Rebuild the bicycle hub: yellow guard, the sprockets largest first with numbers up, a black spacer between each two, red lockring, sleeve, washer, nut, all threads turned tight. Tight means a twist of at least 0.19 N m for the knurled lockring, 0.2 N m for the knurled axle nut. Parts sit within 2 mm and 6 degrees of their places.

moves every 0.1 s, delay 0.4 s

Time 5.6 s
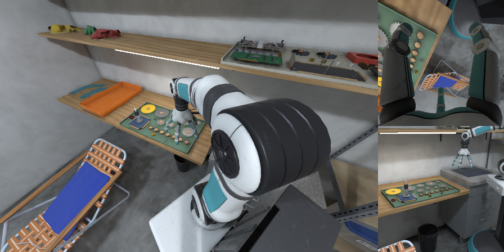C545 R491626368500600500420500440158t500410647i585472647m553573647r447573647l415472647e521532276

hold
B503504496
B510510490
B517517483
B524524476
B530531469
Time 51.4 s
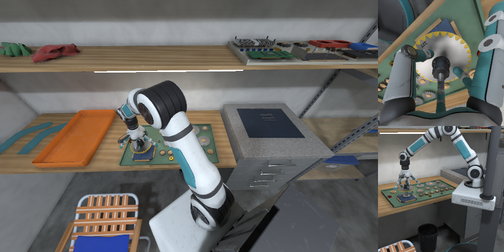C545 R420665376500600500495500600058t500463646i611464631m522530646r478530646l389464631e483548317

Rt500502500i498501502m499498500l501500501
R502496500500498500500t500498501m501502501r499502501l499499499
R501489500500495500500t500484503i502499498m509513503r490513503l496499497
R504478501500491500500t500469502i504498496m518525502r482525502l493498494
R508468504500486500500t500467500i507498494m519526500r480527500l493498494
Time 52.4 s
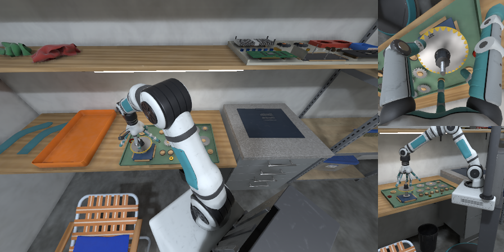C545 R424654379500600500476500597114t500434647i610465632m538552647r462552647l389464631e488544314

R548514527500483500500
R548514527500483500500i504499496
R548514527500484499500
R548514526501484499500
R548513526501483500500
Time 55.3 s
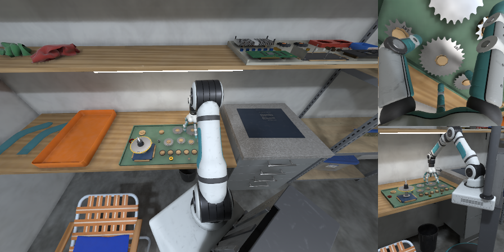C545 R507681427500600500401500513122t500431647i610465632m540556647r459556647l390464632e514558345

R498512499
R499515499
R500513499
R500508499
hold
hold
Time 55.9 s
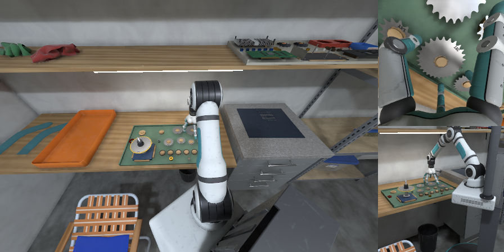C545 R506685427500600500401500513122t500431647i610465632m540556647r459556647l390464632e514561347

Rt500502500i503499497m499498500r501499500l497499497
Rt500506500m497495500r503496500
Rt500509500m495493500r505493500
Rt500510500m497496500r506492500
Ri502499498m497496500r503496500
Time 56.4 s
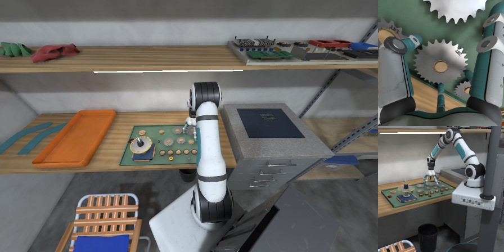C545 R506688427500600500401500513122t500431647i610465632m540556647r459556647l390464632e513562348

Rt500496500m499498500r501499500
Rt500499500i500500499m497496500r502496500l499500499
Rt500502500i497501503m496495500r503496500l503501502
Rt500505500i495502504m495494500r504494500l505501504
R501498499t500506500i495501504r504495500l504501504
R501496499i496501503r504495500l502500502
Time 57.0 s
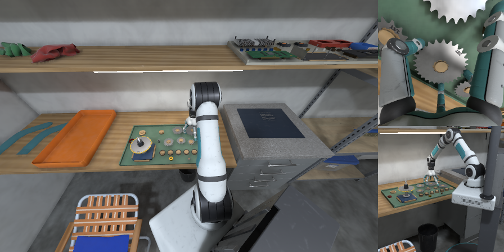C545 R506688427500600500401500513110t500437647i611464631m537551646r463551647l390464632e513562348

R500494499t500506500i494502504
R500492499l501500501
R500488499i496501503m497495500
R500485499i495501503
R500486499
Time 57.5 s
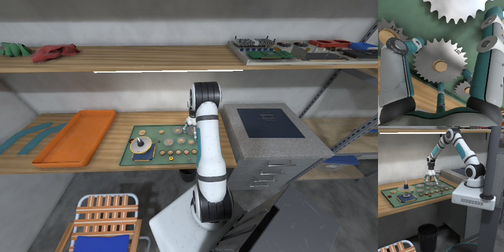C545 R506688427500600500401500513108t500436647i604466637m536549647r464549647l396466637e514561347

R500489500i498501501
R500493500i498501501
hold
hold
R499493498i498501501
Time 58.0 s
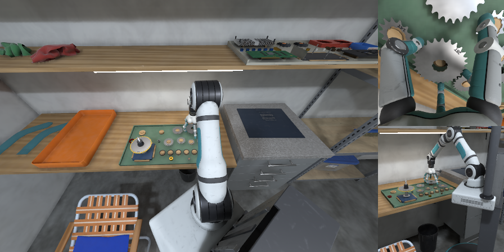C545 R506682427500600500401500513108t500436647i596468642m536548647r464549647l398466638e514558345

R495486495
R483479489
R471476483
R462476477
R458478474
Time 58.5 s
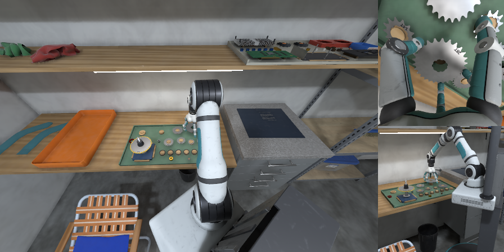C545 R506679427500600500401500513108t500436647i595469643m536548647r464549647l398466638e514558344

R456479473
R456480473
R456480473
R456479473
R456479473
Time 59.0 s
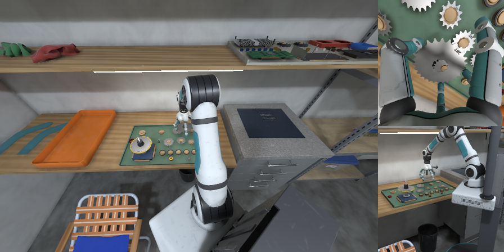C545 R488668416500600500401500513108t500436647i594470643m536548647r464549647l398466638e508550334

R456479474
R457480474
R457480474
R457480473
R456480474
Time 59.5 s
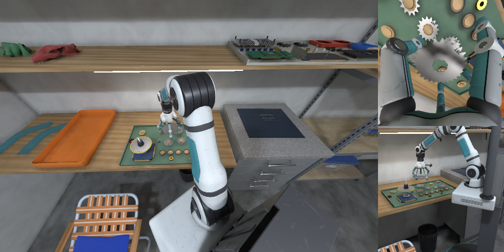C545 R464657402500600500401500513107t500436647i594470643m536548647r464549647l398466638e502544323

R456481474
R457482474
R461486476500501500500
R467493479r502495500
R475506484
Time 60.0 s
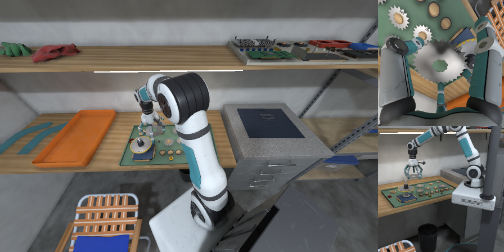C545 R440647388500600500401500513107t500436647i594470643m536548647r464549647l398466638e496541315

R482519489
R490528494
R497529497
R500522499
R501513499
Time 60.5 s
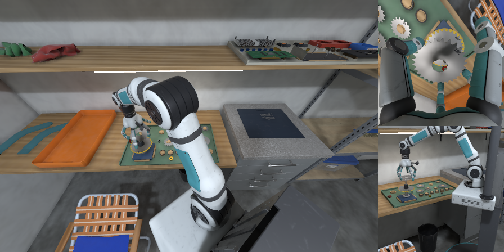C545 R422645377501600500401501514108t500436647i594470643m536548647r463548647l398466638e490542312

R502505499
hold
hold
hold
hold
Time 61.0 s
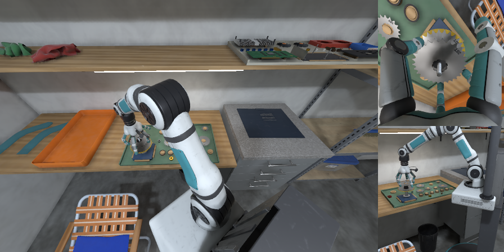C545 R420657376501600500401501514108t500436647i594470643m536548647r463548647l398466638e485546315

Rr504496500
R502498501
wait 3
R501501499
R501502499
R501502500
R501501500
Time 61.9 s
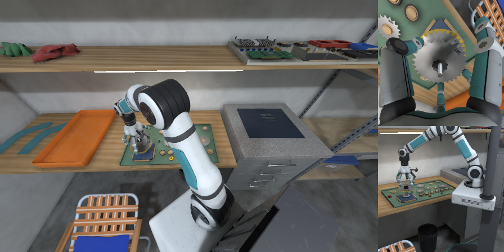C545 R420657376500600500401500514107t500436647i594470643m536548647r464549647l398466638e485546315

hold
R502500500
R502500500
hold
R501500499
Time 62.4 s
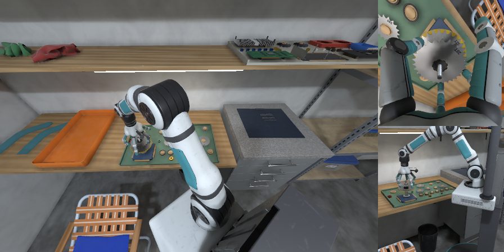C545 R420659376500600500401500514107t500436647i594470643m536548647r464549647l398466638e485546315

hold
R501502500
R502505500
R502509500
R501511500
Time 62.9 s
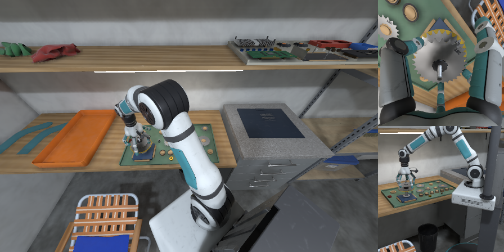C545 R420659376500600500401500514107t500436647i594470643m536548647r464549647l398466638e485546315

R501509500
R502506499t500505500m498496500r502496500
R502503499t500502500m499499500r501499500
Rt500499500m500501500r500501500
hold
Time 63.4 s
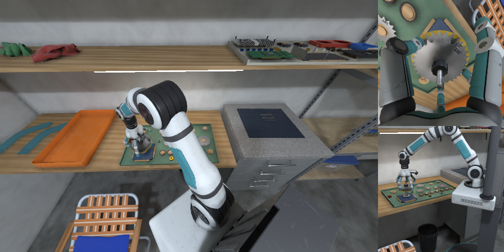C545 R420664376501600500401501514107t500436647i594470643m536548647r464549647l398466638e483547317

Rt500499500m501501500r500501500
Rt500498500r499501500
Rt500496500m503503500r498502500
R501500500t500494500i506498496m506509500r495506500l497499497
Ri512496492m507510500r496506500l494498495
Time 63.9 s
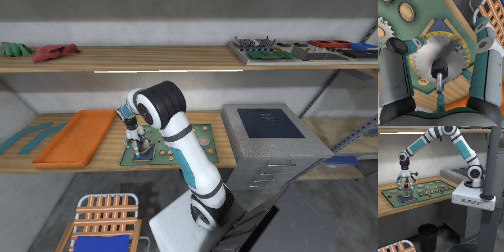C545 R420665376500600500401500514109t500435647i594470643m536549647r463550647l398466638e483548317

Rt500498500i514495490m504506500l493498494
Ri512496491m501501500l492498494
Ri508497494m499499500
Ri505498496l497499497
Rr500501500
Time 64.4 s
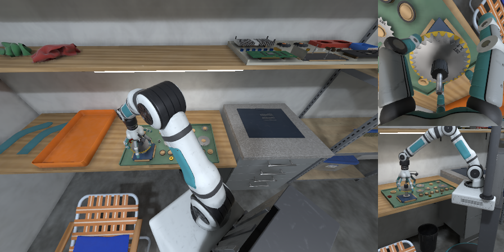C545 R420666376500600500401500514126t500429647i604466637m543558647r459556647l393465634e483548317

Ri501500499l497499497
hold
hold
R501492500500503500500t500503500m498498500r501498500l498499498
R502483500500507500500t500507500m496495500r503495500
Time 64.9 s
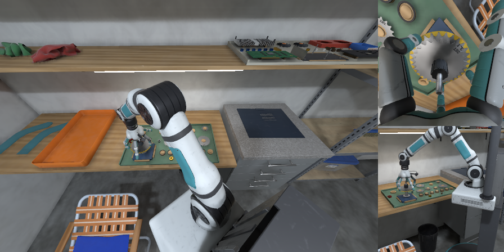C545 R420665376500600500401500514125t500429647i612463630m542557647r459557647l391464632e483548317

R503470500500511501500t500510500m494492500r505492500
R506460500500514501500t500510500m493491500r507491500
R515458500500515500500m493491500r507491500
R527464500500516500500t500504500m493491500r507491500
R541479500500516500500t500504500m493490500r507491500
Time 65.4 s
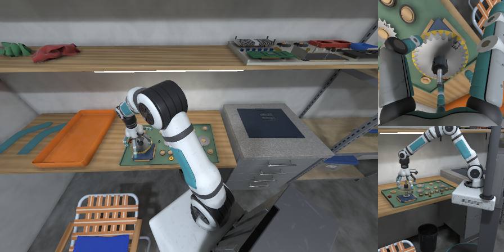C545 R420659376500600500403500524114t500436647i610464632m539553647r461553647l389464631e485546315

R551494499499515500500t500505500m493490500r507490500
R555506500499515499500t500508500m493490500r507490500
R556511500500515499500t500510500m493490500r507490500
R555514500500515500500t500511500m493490500r507490500
R554516499500516500500t500511500m497496500r503495500
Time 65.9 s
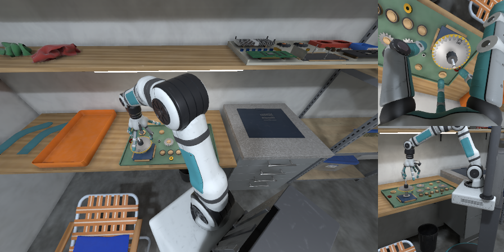C545 R433645376500600500412499548089t500444647i610464632m529541647r470541647l389464631e495540309

R553518499500516499500t500511500m497496500r503496500
R553519499500515499500t500502499r501498499
R553519500500515499500t500507497i501500499m494492497r506492497l500500499
R553519500500515499500t500502500i503499497m499499500r501499500l498500498
R553519500500516500500t500503500i503499497
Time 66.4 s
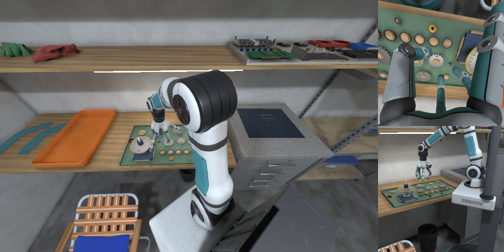C545 R462652376499600500430500571059t500459647i610464632m521529647r479529647l389464631e507535303

R552519499501516500500t500502501i503499497m502503501
R552519499501515499500t500505498i502499498m497496498r503496498l498499498
R552519500500515499500t500512495i499500501m493490495r507490495l501500501
R551519500500516499500t500500501i503499497m501501500r499501500l496499496
R549520500500516499500i503499497l496499496
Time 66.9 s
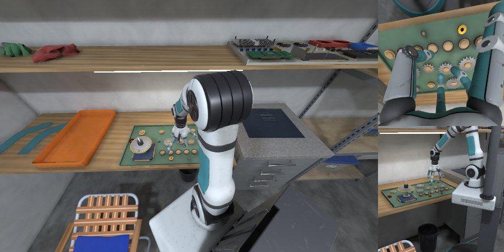C545 R490663376499600499453500588050t500465646i610464632m518526646r481526647l390464632e513535302

R540520499500515499500
R529520500500514499500
R516516500500512499500
R507511500500509499500
R502505500501505499500
